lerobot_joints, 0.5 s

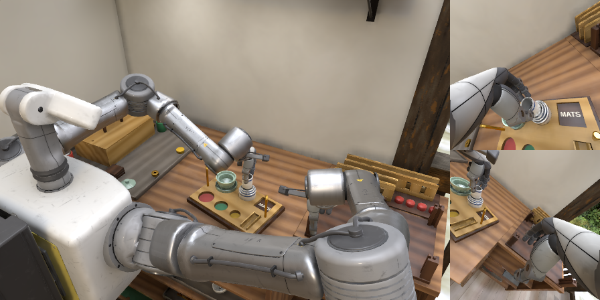R joints 42 122 -56 122 -82 32 -162, 447 -442 176, 0 0 -100, 100 9 0, 70, tips 12 8 134, 25 94 136, 6 94 135, -11 94 131. L joints 100 12 -91 97 62 -91 125, 595 -169 116, 2 1 -100, -96 -28 -2, 28, tips 15 -26 134, 26 -70 136, 7 -71 135, -11 -47 60. Torso joints 643. Base. Camera -247 -572 866, 71 41 -57, 49 -87 -2
{"right_j1.pos": 42.2, "right_j2.pos": 121.6, "right_j3.pos": -56.1, "right_j4.pos": 122.4, "right_j5.pos": -82.3, "right_j6.pos": 31.7, "right_j7.pos": -162.0, "right_grip.pos": 67, "right_thumb_x.pos": 11.6, "right_thumb_y.pos": 7.9, "right_thumb_z.pos": 133.9, "right_index_x.pos": 24.7, "right_index_y.pos": 94.1, "right_index_z.pos": 135.7, "right_middle_x.pos": 6.4, "right_middle_y.pos": 93.5, "right_middle_z.pos": 135.3, "right_ring_x.pos": -11.3, "right_ring_y.pos": 94.2, "right_ring_z.pos": 131.3, "left_j1.pos": 99.8, "left_j2.pos": 12.4, "left_j3.pos": -91.3, "left_j4.pos": 97.5, "left_j5.pos": 62.5, "left_j6.pos": -90.5, "left_j7.pos": 124.6, "left_grip.pos": 27, "left_thumb_x.pos": 14.5, "left_thumb_y.pos": -26.1, "left_thumb_z.pos": 134.2, "left_index_x.pos": 26.1, "left_index_y.pos": -70.3, "left_index_z.pos": 135.8, "left_middle_x.pos": 6.5, "left_middle_y.pos": -71.1, "left_middle_z.pos": 135.1, "left_ring_x.pos": -10.7, "left_ring_y.pos": -46.9, "left_ring_z.pos": 60.3, "t1.pos": 642.8, "forward.pos": 0.0, "left.pos": 0.0, "turn_left.pos": 0.0}

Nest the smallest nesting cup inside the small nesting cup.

{"right_j1.pos": 42.2, "right_j2.pos": 121.6, "right_j3.pos": -56.1, "right_j4.pos": 122.4, "right_j5.pos": -82.3, "right_j6.pos": 31.7, "right_j7.pos": -162.1, "right_grip.pos": 67, "right_thumb_x.pos": 11.4, "right_thumb_y.pos": 7.4, "right_thumb_z.pos": 133.8, "right_index_x.pos": 24.6, "right_index_y.pos": 94.1, "right_index_z.pos": 135.7, "right_middle_x.pos": 6.5, "right_middle_y.pos": 93.4, "right_middle_z.pos": 135.3, "right_ring_x.pos": -11.3, "right_ring_y.pos": 94.4, "right_ring_z.pos": 131.3, "left_j1.pos": 98.2, "left_j2.pos": 11.6, "left_j3.pos": -92.6, "left_j4.pos": 96.9, "left_j5.pos": 60.8, "left_j6.pos": -89.8, "left_j7.pos": 125.2, "left_grip.pos": 13, "left_thumb_x.pos": 16.5, "left_thumb_y.pos": -42.0, "left_thumb_z.pos": 130.3, "left_index_x.pos": 24.5, "left_index_y.pos": -61.9, "left_index_z.pos": 133.5, "left_middle_x.pos": 6.9, "left_middle_y.pos": -64.8, "left_middle_z.pos": 133.1, "left_ring_x.pos": -10.7, "left_ring_y.pos": -47.0, "left_ring_z.pos": 60.3, "t1.pos": 642.8, "forward.pos": -0.2, "left.pos": 0.1, "turn_left.pos": 0.0}
